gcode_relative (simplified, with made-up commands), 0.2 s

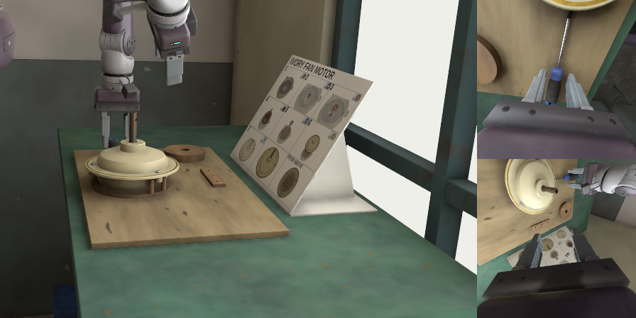R 415 -96 1089, 15 66 -74, -15 75 64, 55. L 356 193 873, -1 0 -100, -100 0 1, 38. Base. Camera 199 -1208 1238, 29 92 -27, 96 -29 6

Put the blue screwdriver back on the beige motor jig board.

T2 G91 G1 X0.2 Y-0.2 Z33.7
